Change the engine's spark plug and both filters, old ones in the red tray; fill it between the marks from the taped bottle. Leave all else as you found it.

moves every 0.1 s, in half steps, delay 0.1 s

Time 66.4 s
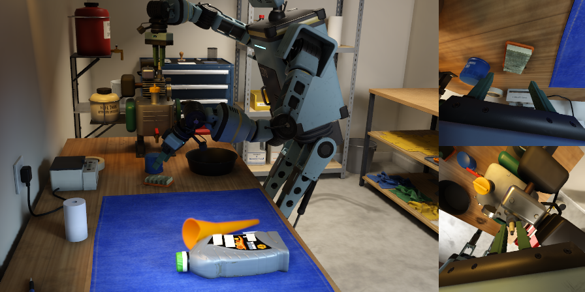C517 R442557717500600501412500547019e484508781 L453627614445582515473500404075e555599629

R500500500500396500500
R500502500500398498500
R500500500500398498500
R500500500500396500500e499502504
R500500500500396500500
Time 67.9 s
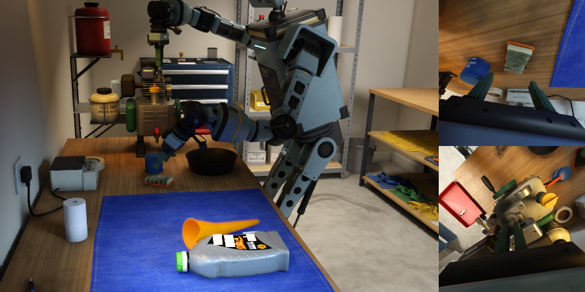C517 R442557717500600500479500402010e482512782 L453626614445582515473500404075e555599629

R499500498500540500500
R499500498500580500500
R499500498500600500500
R499500498500604500500
R499500496500606500500e508486494
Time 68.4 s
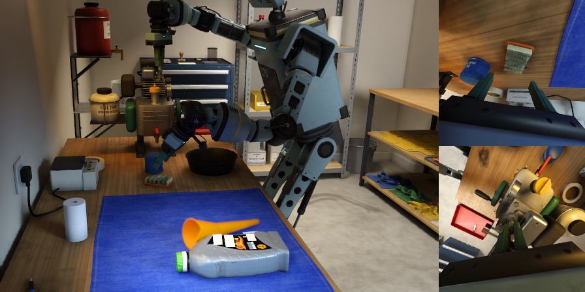C517 R443557717500600501436501423010e482511782 L453626614445582515473500404075e555599629

R499500496500606502500
R499500496500606502500
R499500496500604502500
R499500496500604502500
R499500496500606502500
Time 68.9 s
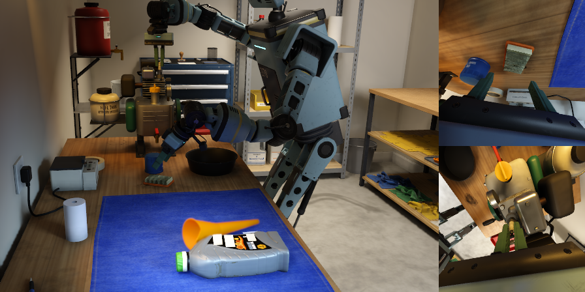C517 R443557717500600501400500510010e484508782 L453626614445582515473500404075e555599629

R497500495500606502500
R497500495500604502500e507486496
R497500495500606502500
R497500497500606502500
R497498497500604502500
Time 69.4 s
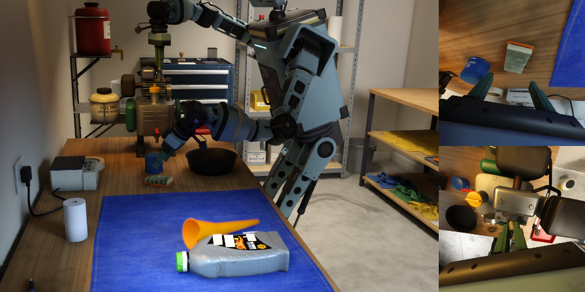C517 R443557717501600501453500588010e485506781 L453626614445582515473500404075e555598630

R497498497500606502500
R497498497500604502500e512482493
R497498497500604502500
R497498497500606502500
R497498497500606502500
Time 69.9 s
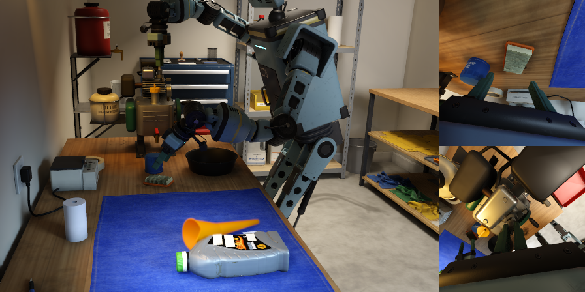C517 R443557717501600500547500588010e487502780 L454627614446582515473500404075e555599629

R497498497500604502500
R497498497500606502500
R497498497500606502500
R497498497500600500500e518484486
R497498497500564500500
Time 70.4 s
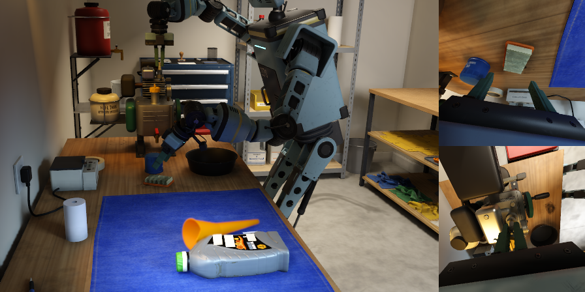C517 R443557717500600500599500510010e489499778 L453626614445582515473500404075e555599629

R497498497500526502500
hold
hold
R500500500500500500500
hold
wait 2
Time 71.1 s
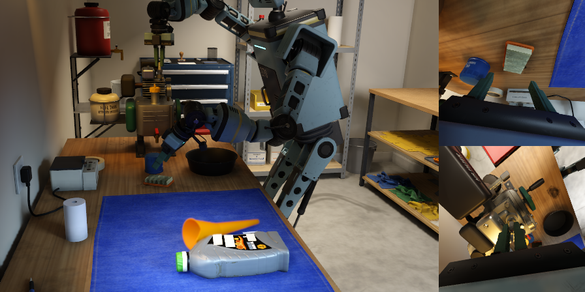C517 R443558717500600500598500482010e491498777 L453626614445582515473500404075e555599629

R500500500500500500510
R500500500500500500509
hold
R498500500500470500500e490512508
R499498498500428500500
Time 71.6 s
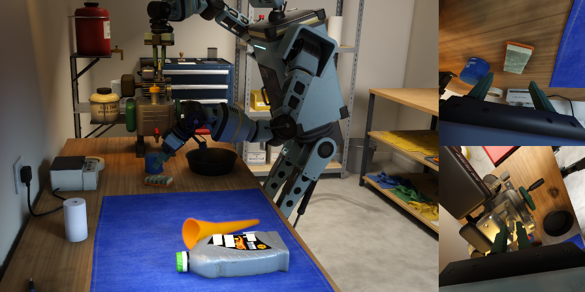C517 R443557717500600500599500485019e491497777 L453626614445582515473500404075e555599629

R498498500500404500500
R500500500500398500500
R500502500500396500500
R500502500500396500500
R500500500500396500500
